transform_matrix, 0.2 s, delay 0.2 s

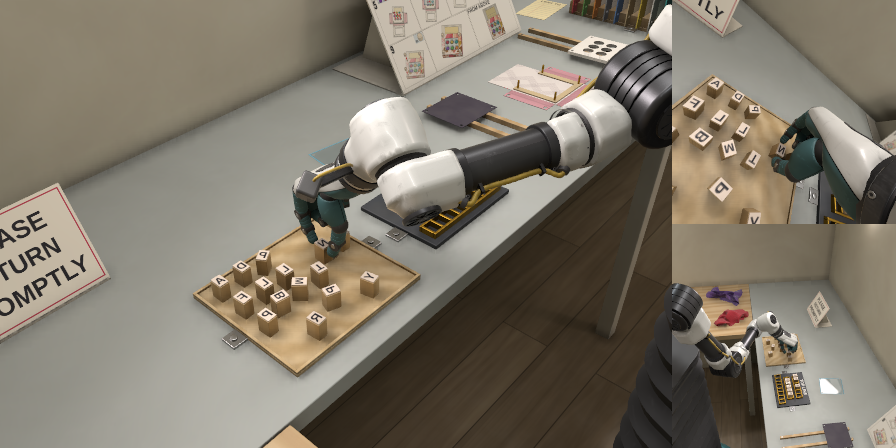R 481 -390 36, 0 0 -100, 32 -95 0, 13, tips 15 27 124, 15 67 125, 6 43 74, -10 40 66, -21 39 59. Base. Camera 737 274 604, -31 -74 -60, -91 41 -3
matrix: 0.948 0.317 0.004 0.481 0.317 -0.948 0.005 -0.390 0.006 -0.003 -1.000 0.036; gripper: 0.013; thumb: 0.015 0.027 0.124; index: 0.015 0.067 0.125; middle: 0.006 0.043 0.074; ring: -0.010 0.040 0.066; little: -0.021 0.039 0.059
base: 0.000 0.000 0.000

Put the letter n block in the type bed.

matrix: 0.949 0.316 0.005 0.481 0.316 -0.949 0.004 -0.391 0.006 -0.002 -1.000 0.034; gripper: 0.007; thumb: 0.015 0.031 0.124; index: 0.016 0.060 0.125; little: -0.021 0.039 0.060
base: 0.000 0.000 0.001
